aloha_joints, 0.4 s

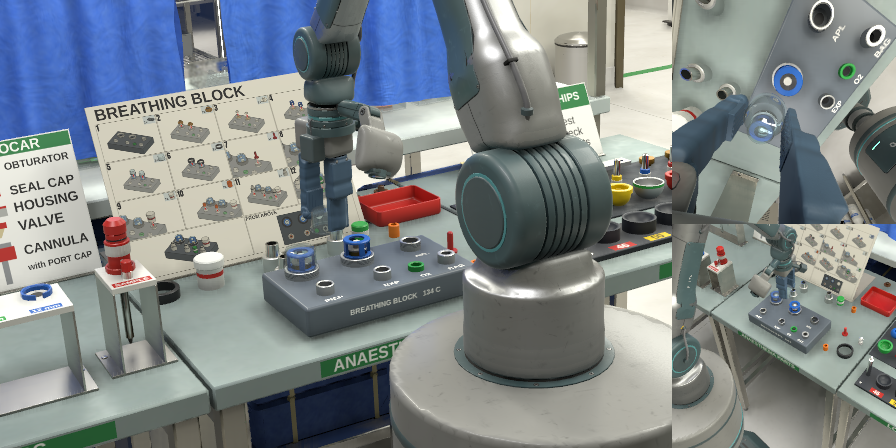R joints -6 25 115 1 40 -103, 509 52 126, 0 1 -100, -95 -30 0, 45. Torso joints 161. Base. Camera -941 559 673, 89 -31 -34, -35 -93 -6
[-0.101, 0.439, 2.004, 0.023, 0.699, -1.792, 0.50, 0.161, 0.000, 0.000, 0.000]

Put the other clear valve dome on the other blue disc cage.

[-0.017, 0.457, 2.034, 0.012, 0.648, -1.846, 0.45, 0.161, 0.000, 0.000, 0.000]
